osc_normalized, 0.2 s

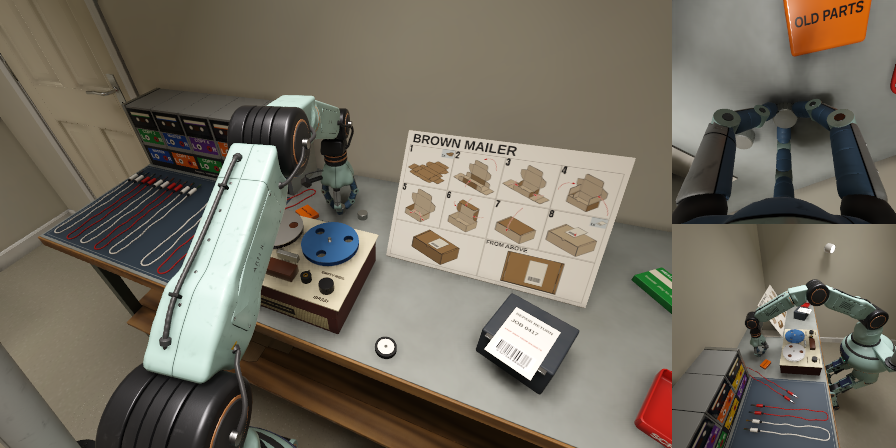R 623 61 837, -1 0 -100, 97 26 -1, 21, tips 0 -17 146, 17 10 146, -17 9 146. Base. Camera -108 -242 1454, 69 31 -65, 33 -94 -8

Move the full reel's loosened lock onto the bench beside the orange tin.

[0.002, -0.001, -0.025, 0.000, 0.000, 0.000, 0.92, 0.000, 0.000, 0.000, 0.000, 0.000, 0.000, 0.004, 0.005, -0.006, 0.000, 0.000, 0.000]
